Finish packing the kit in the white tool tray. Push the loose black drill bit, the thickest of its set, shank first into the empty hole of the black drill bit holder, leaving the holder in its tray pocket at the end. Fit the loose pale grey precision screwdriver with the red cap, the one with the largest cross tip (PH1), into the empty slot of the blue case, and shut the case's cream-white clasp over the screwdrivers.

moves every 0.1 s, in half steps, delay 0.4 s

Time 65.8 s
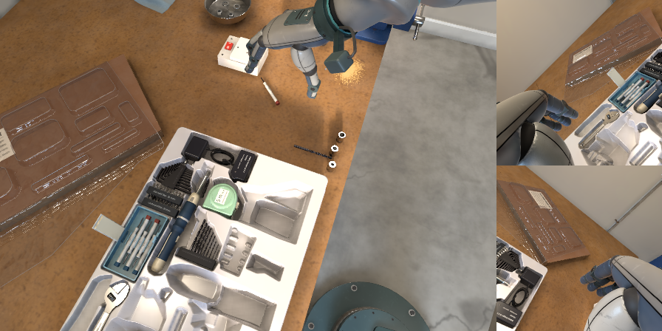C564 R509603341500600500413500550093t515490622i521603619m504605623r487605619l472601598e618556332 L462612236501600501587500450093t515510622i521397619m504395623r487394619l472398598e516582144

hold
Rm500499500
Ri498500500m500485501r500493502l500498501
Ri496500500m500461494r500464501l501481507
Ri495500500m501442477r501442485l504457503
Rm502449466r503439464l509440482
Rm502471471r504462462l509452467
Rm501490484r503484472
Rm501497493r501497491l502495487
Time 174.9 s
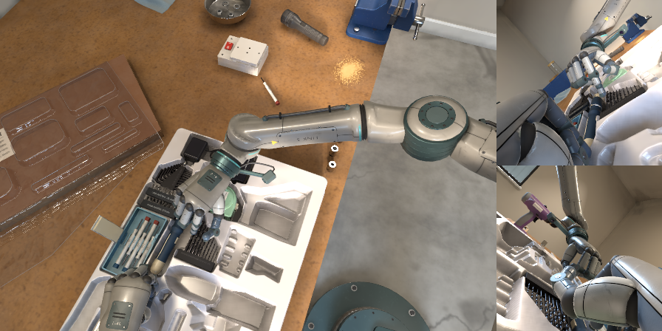C564 R467663293463579451454438436000t555569590i518550619m506537587r492532578l480532571e573618325 L448664269504589545490545411000t522455580i519459615m506464586r491468578l480468571e499583193

R494520501491500505500t503501497
R493520503t503502497
R492518501t503502497
R492518499t503502496
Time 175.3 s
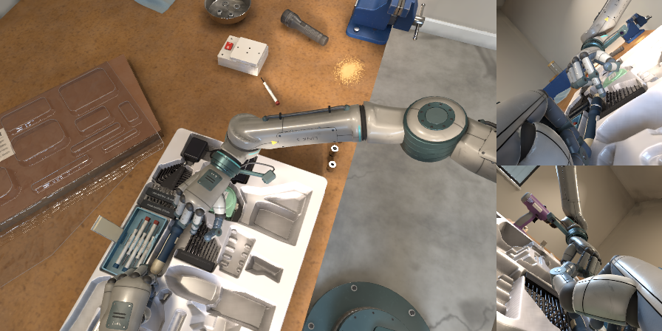C564 R467664293462577449454437437000t559570587i518550619m506537587r492532578l480532571e573619325 L448664269504589545490545412000t522455580i519459615m506464586r491468578l480468571e499583193

R492520501t504502494
R492522501t505503493
Rt505504492
R492520501500500498500t504504492
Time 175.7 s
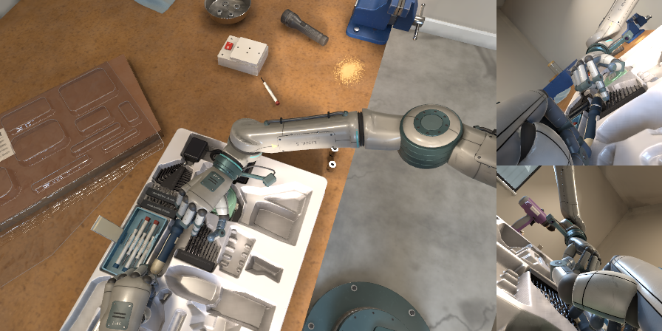C564 R467666293460574446456433440000t563572583i518550619m506537587r492532578l481532571e573622323 L448664269504589545490545411000t522455580i519459615m506464586r491468578l480468571e499583193

Rt503504492
Rt502503493
Rt501502495
R490512500
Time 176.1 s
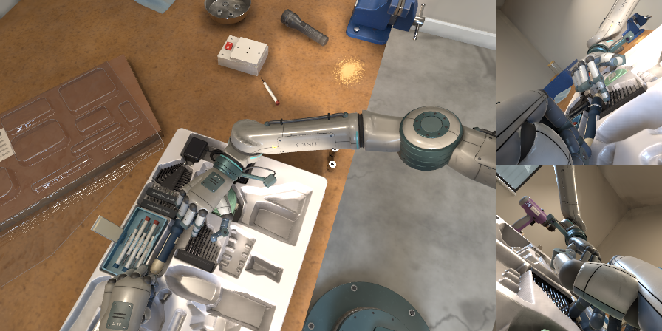C564 R467666293460574446456433440000t568575575i517551620m506537587r492532578l480532571e572623323 L448664269504589545490545411000t522455580i519459615m506464586r491468578l480468571e499583194

R490506500
R489504502
R489504504
R489510504
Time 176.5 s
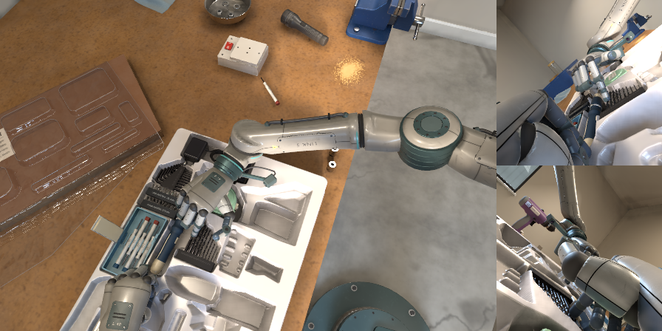C564 R467666293459574446457433440000t572580566i517551620m506537587r492532578l480532571e573623323 L448664269504589545490545411000t522455580i519459615m506464586r491468578l480468571e499583194

R489514504
hold
hold
R491516505
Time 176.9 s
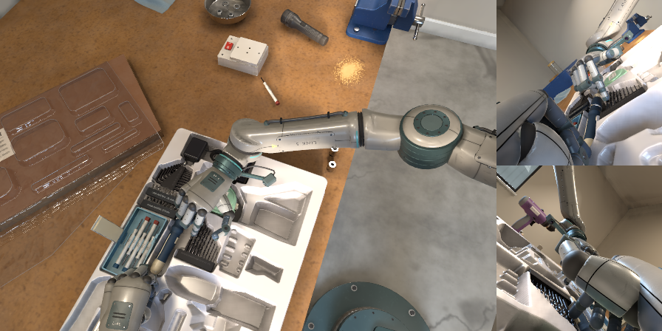C564 R467665293460574446456433440000t572580565i518549619m506537587r492532578l480532571e572622323 L448664269504589545490545412000t522455580i519459615m506464586r491468578l480468571e499583193

R491520503
R491524503
R492528501
R490532498
R489534494
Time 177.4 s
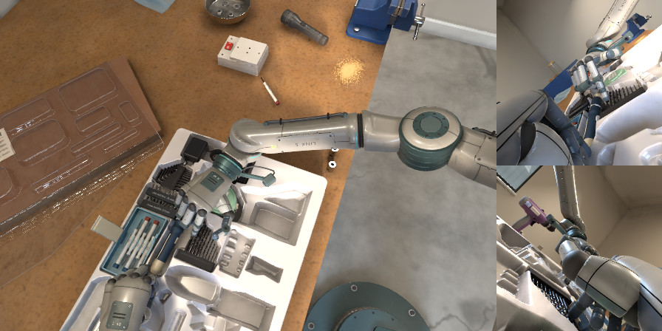C564 R467666293460574446457433440000t572580565i518550619m506537587r492532578l480532571e572622323 L448664269504589545490545412000t522455580i519459615m506464586r491468578l480468571e499583194

R485536490
R484536485
R482536483
R480536483
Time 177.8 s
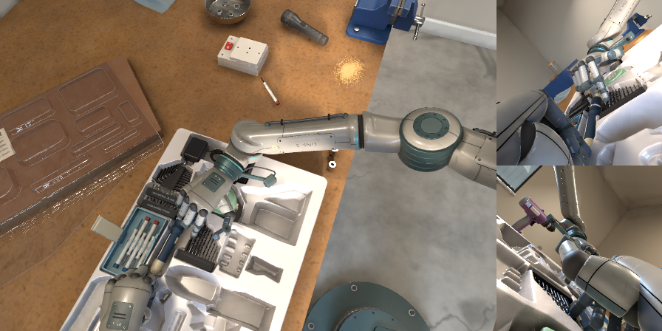C564 R467666293459574446457432440000t572580565i517552620m506537587r492532578l480532571e572623323 L448664268504589545490545411000t522455580i519458615m506464586r491468578l480468571e499583194

R480538483
R482538483
R484538485
R484538487
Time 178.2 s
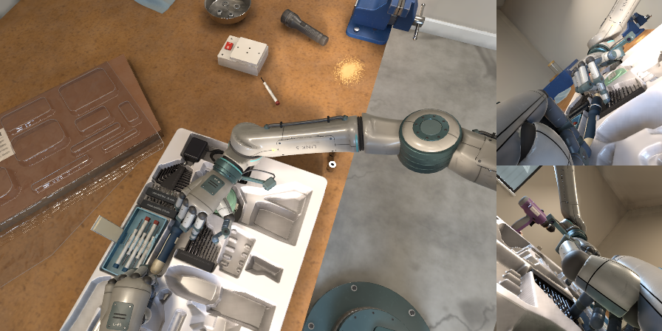C564 R466666291459573446457432441000t572580565i517552620m506537587r492532578l480532571e572623322 L448664268504589545490545411000t522455580i519458615m506464586r491468578l480468571e499584194

R484538487
hold
hold
hold
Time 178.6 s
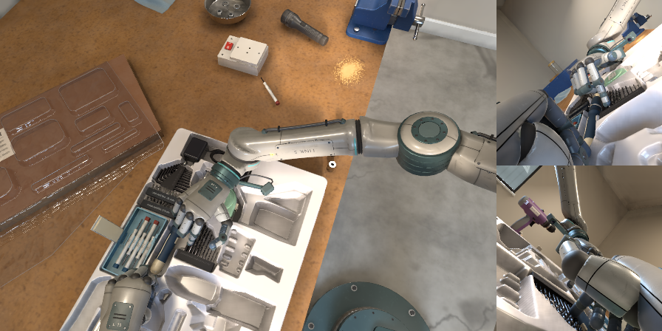C564 R465666289459573446457432441000t572580565i517552620m506537587r492532578l480532571e571623321 L448664268504589545490545411000t522455580i519458615m506464586r491468578l480468571e499584194

R488524496 L498532500498500498500
R490510500 L500518500500500500500
R491494505 L500502500
R498480514505500497500 L500484498
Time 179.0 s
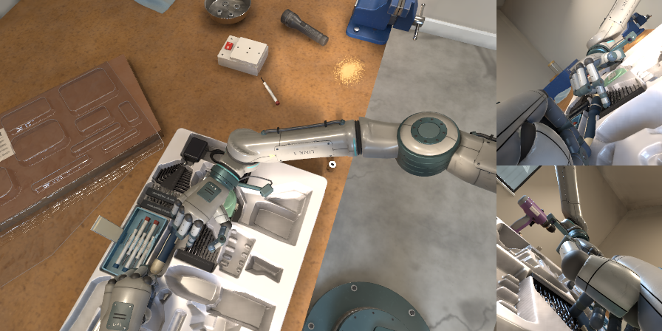C564 R465666288459573446457432441000t572580565i517551620m506537587r492532578l480532571e571623321 L448664268504589545490545411000t522455580i519458615m506464586r491468578l480468571e499584194

R506464529505500495500 L498464500
R514454543507500495500 L500452502498500502500i498493504
R522462552507500495500 L504454503488500502500i498490505
R524468567507500495500 L501454504477500503500i498491505
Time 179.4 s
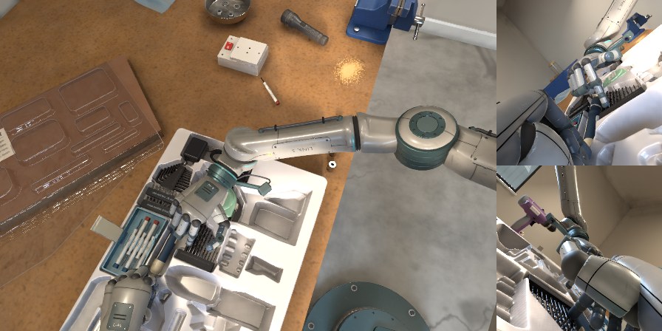C564 R464665288461575446456434440000t572580565i518548619m506537587r492532578l480532571e572622323 L449663268504589545490545411000t522455580i520461614m506464586r491468578l480468571e499582192

R527482571505500495500 L499462504471500504500i499495502
R526492565505500497500 L499472504471500504500
R516498539 L500484502482500501500
R504500513
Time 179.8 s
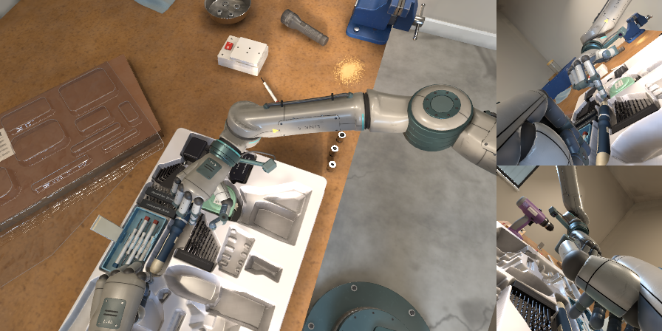C564 R468656299463579450453438436000t572580565i518549619m506537587r492532578l480532571e575614328 L449653268503592540489540409000t522455580i518454618m506464586r491468578l480468571e502574192

R498502498
hold
hold
hold
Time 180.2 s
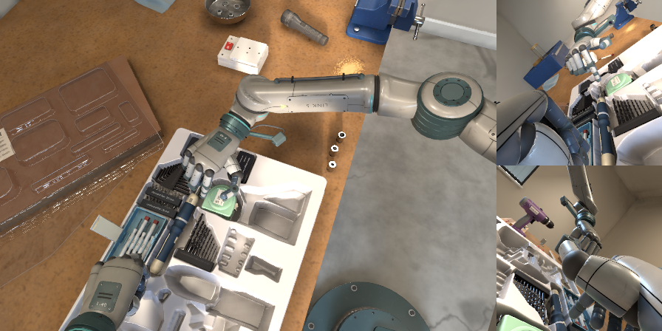C564 R472654310465581453452441435000t572580565i518549619m506537587r492532578l480532571e578612332 L449648269502597524489524404000t522455580i518450619m506464586r491468578l480468571e507566199

R502500500
R504498499 L500502500
R506496499 L500502502
R506498501
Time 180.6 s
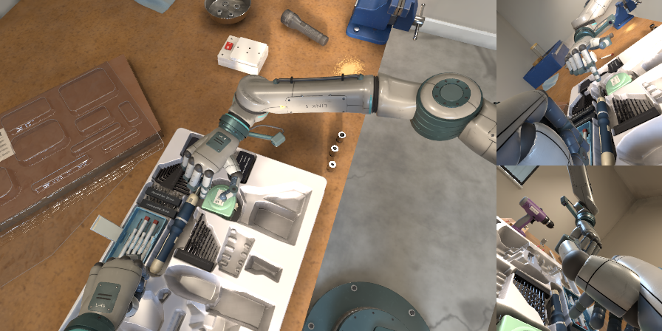C564 R472655310465581453452441435000t572580565i518549619m506537587r492532578l480532571e578612332 L448648268502597524489524404000t522455580i518450619m506464586r491468578l480468571e507566199

hold
hold
hold
Lt500500501i500498501
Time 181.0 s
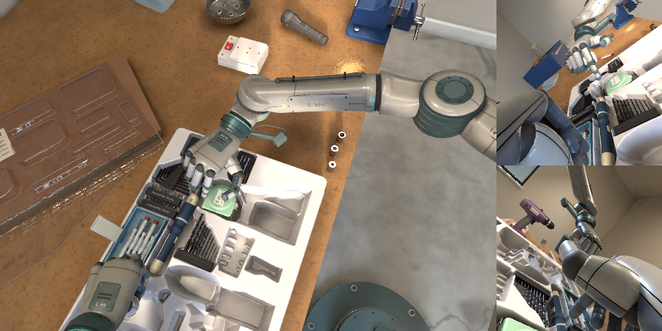C564 R473654310465581453452441435000t572580565i518549619m506537587r492532578l480532571e579611333 L448648269502597525489525404000t522455580i518450619m506464586r491468578l480468571e507566199

Lt499501510i499488503
Lt496516532i497469504
Lt495536539i498461501l501500500
Lt495547530i499465498
Lt496542512i500474495l501499500
Lt498524502
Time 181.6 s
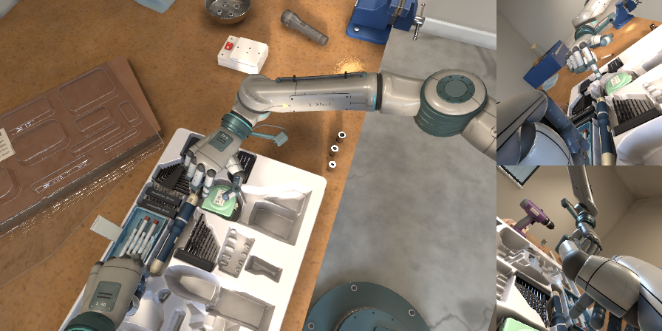C564 R473654310465581453452441435000t572580565i518549619m506537587r492532578l480532571e579611333 L449648269502597524489525404000t522455582i517447620m506464587r491468578l480468571e507566199

hold
Ll501500500
Rt495492508l501500500
Rt485483515 Lt500501500
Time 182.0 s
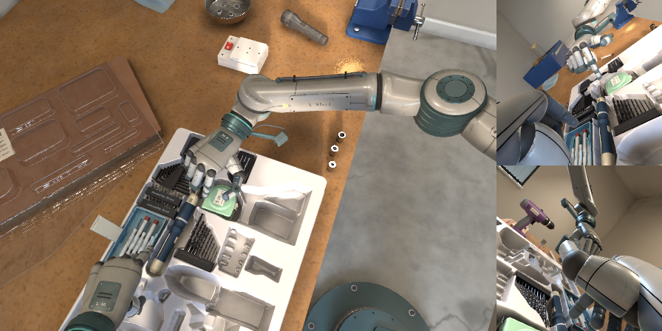C564 R473654310465581453452441435000t572580565i518549619m506537587r492532578l480532571e579611333 L448648269502597524489525404051t516499623i515403621m506464587r491468578l481468571e507566199

Rt474476516 Ll501500500
Rt465476509
Rt466484502l499500500
Rt478490498
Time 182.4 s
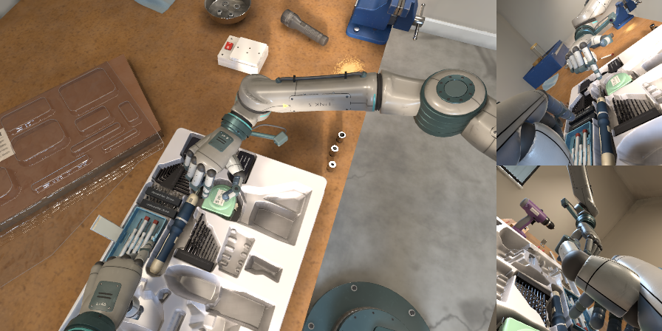C564 R473654310465581453452441435000t571578567i518549619m506537587r492532578l481532571e579611333 L448648269502597524489525404064t515510622i515397618m506464587r491468578l481468571e507566199

Rt490495498l501501500
Rl501500500
Rt499499498
Rt499500498
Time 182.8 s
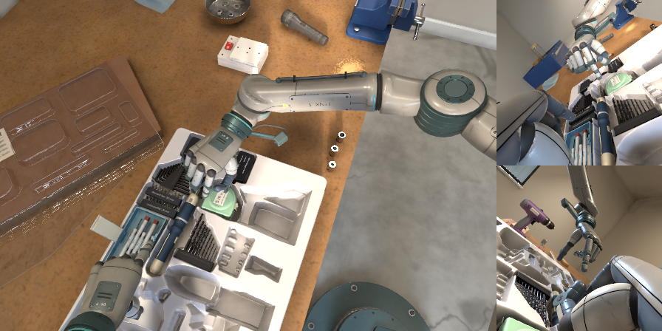C564 R473654310465581453452441435000t533550583i518549619m506537587r492532578l481532571e579611333 L449648269502597524489525404065t515510622i515396618m506464587r491468578l481468571e507566199

Rt499500499 Le493506481
Rt499500499 Le488512460
Rt499500500 L500500498e485518455
Rt499500500 Le486522457
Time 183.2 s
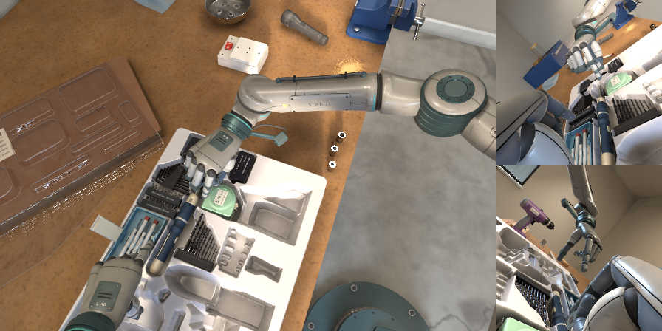C564 R473654310465581453452441435000t523545581i518550619m506537587r492532578l481532571e579611333 L449648269502597524489525404065t515510622i515396618m506464587r491468578l481468571e507566199

Rt499500500 Le488526460
Le488528462
L500500500e489528464
Le489532466
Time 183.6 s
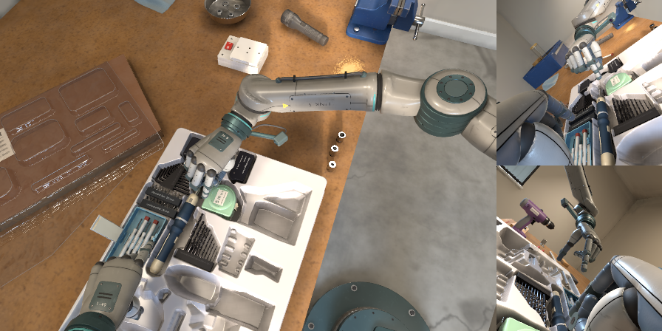C564 R473654310465581453452441435000t522545580i518550619m506537587r492532578l481532571e579611333 L449648269502597524489524404065t515510622i515396618m506464587r491468578l481468571e505569192

Le491534468
Le492532472
L502502502e492534474
Le492538476
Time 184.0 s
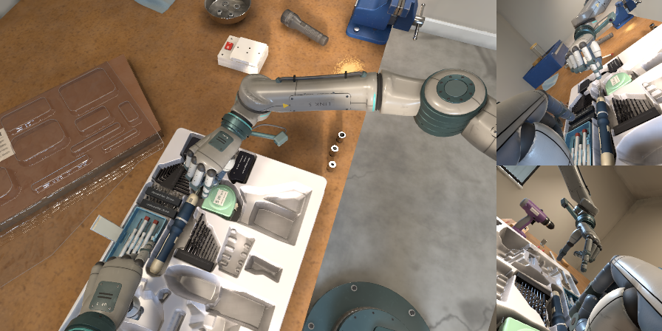C564 R473654310465581453452441435000t522545580i518550619m506537587r492532578l481532571e579611333 L449648269501597524489524404065t515510622i515396618m506464587r491468578l481468571e502575184

Le493538479
Le495538481
Le497536483
Le496540485
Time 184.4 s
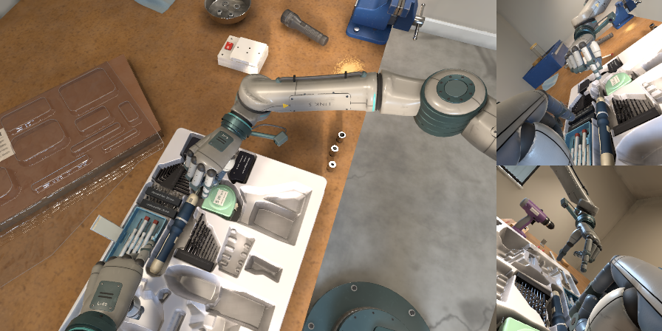C564 R473654310465581453452441435000t522545580i518550619m506537587r492532578l481532571e579611333 L449649269501597524489524404065t515510622i515396618m506464587r491468578l481468571e500582178

Le498540486
Le498540489
L506502503498492498500t500488500i500511503e500524490
L515502508496478497500
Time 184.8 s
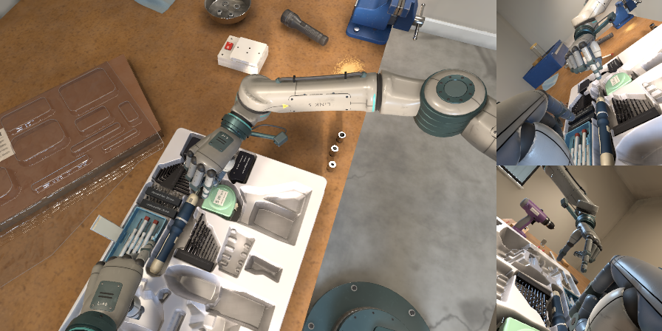C564 R473654310465581453452441435000t522545580i518550619m506537587r492532578l481532571e579611333 L449648269501597524489524404065t515510622i515396618m506464587r491468578l481468571e499590174

L522500514494470499500t500490500i500510503
L526500514494468499500t501493497i500507498
L524502514494468497500t500490489i500513488e508470489
L522502514494468497500t500490487i501512483e507466497
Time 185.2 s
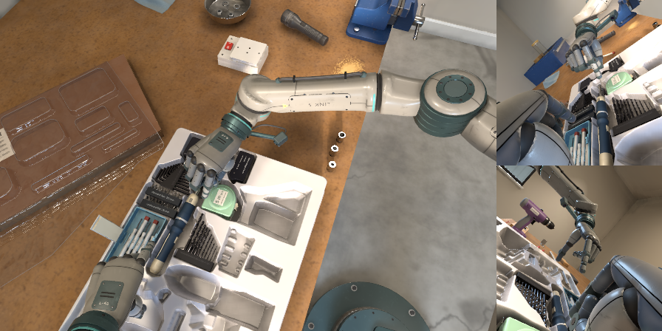C564 R473654310465581453452441435000t522545580i518550619m506537587r492532578l481532571e579611333 L449649269501597523494523403056t515504623i515402620m506464587r491468578l481468571e499598171

L524504514494468497500t501489487i502510486e507456505
L524502514494468497500t502488491i502509493e508448515
L524502516492466497500t501488494i501510498e510440526
L524502514492466499500t501488497i501512499
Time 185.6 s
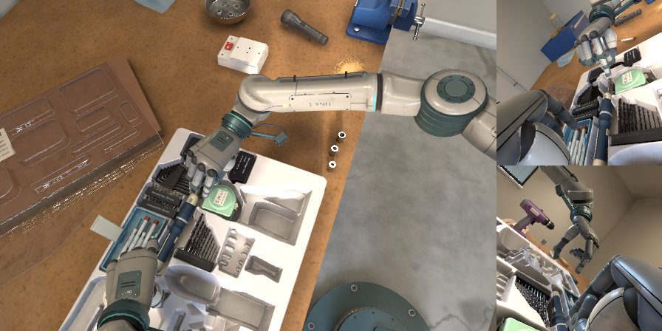C564 R473654310465581453452441435000t522545580i518550619m506537587r492532578l481532571e579611333 L454649272498598519518519403036t515491616i515417616m506464587r491468578l481468571e500592168

L522502514494468499500t500488499i501511499
L522500514494468497500t501490500i501504500
L522502514494466497500i500504500
L522502514494466497500t500503499i500502499
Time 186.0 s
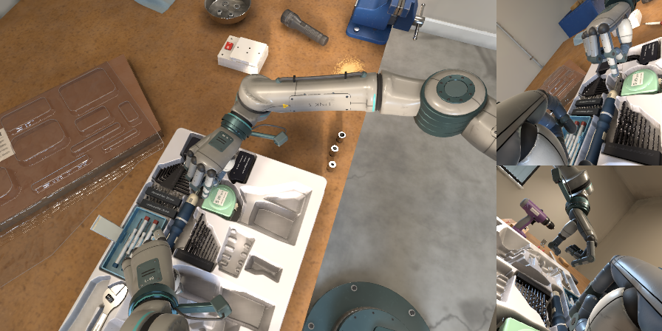C564 R473654310465581453452441435000t522545580i518550619m506537587r492532578l481532571e579611333 L460650275496599513542513410015t517477604i517429605m506464587r491468578l481468571e502581171

L522504514494466497500t500500497i502510495m500501497r500501497l502500497
L520508515494466497500t499500500i500502500m500500501r500501500l501500500
L518514517494466497500t500498501m500500501
L515522519496468497500t501498500i500501501m500500501r500500501l501500501e508494552
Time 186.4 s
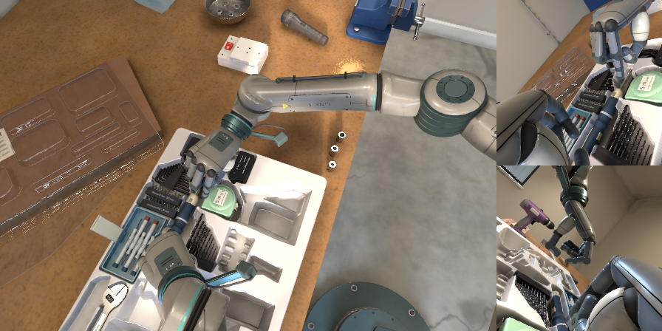C564 R473654310465581453452441435000t522545580i518550619m506537587r492532578l481532571e579611333 L465650278496600508563509422000t518466604i518437605m506464587r491468578l481468571e506567181

L514528516499468496500t500499501i500499501l501499501
L512528516499468496500t500499500
L510534516497472495500
L508548513498478498500
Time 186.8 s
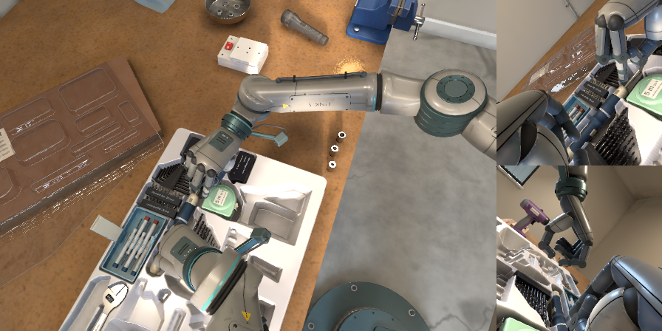C564 R473654310465581453452441435000t522545580i518550619m506537587r492532578l481532571e579611333 L469653281497600502580504441000t517466604i519440604m506464587r491469578l481468570e510560192

L507544509500486500500
L504520503500496500500
hold
hold
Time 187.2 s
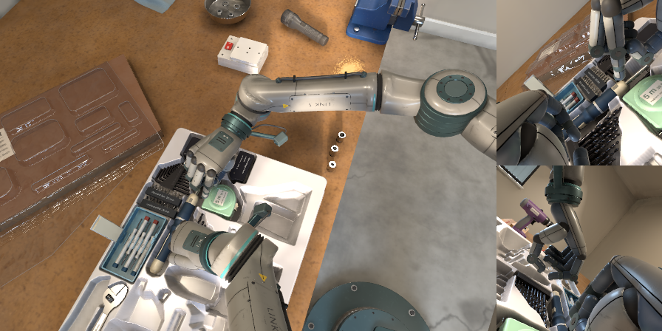C564 R473654310465581453452441435000t522545580i518550619m506537587r492532578l481532571e579611333 L472660285500600500592500460000t518465604i519440604m506464586r491469579l482468571e511561204

hold
L500500502
L498498502
L496486501
